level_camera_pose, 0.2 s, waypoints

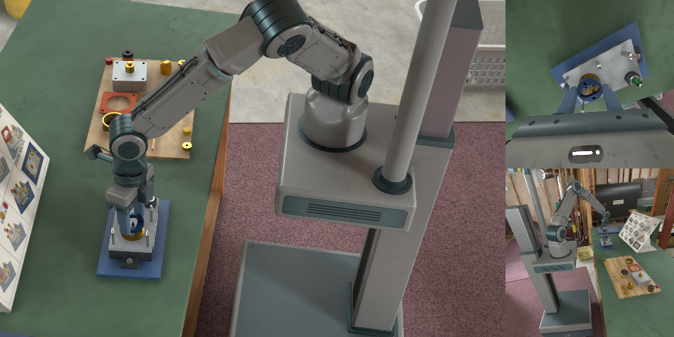R -155 1195 1107, 1 100 -1, 40 0 92, 48. Base. Camera 1286, 5 68 73, 100 -8 0
R461799527501600499540500592048 B500500500

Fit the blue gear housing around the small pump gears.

R461802527500600500541500591045
